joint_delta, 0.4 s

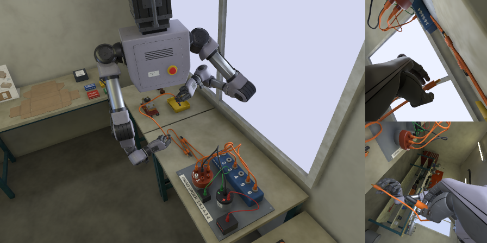R joints -44 32 130 -86 96 5, 76 -102 1169, 16 90 -40, -98 18 0, 9, tips 15 38 124, 22 64 126, 5 61 125, -12 42 56, -28 40 51. L joints -41 0 75 111 -89 132, 29 6 934, 81 -59 4, 58 78 -25, 29, tips 14 -25 124, 22 -69 125, 5 -69 125, -11 -40 66, -27 -38 59. Torso joints 759. Base. Camera -1092 175 1983, 75 -19 -64, -29 -95 -6

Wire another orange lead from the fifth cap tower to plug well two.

R500500500501500500491t505533484i498482494m500483492r500500500l500500500 L500500500500500500491t501495500i500504500m500505500r500500499l500500499 B500500500
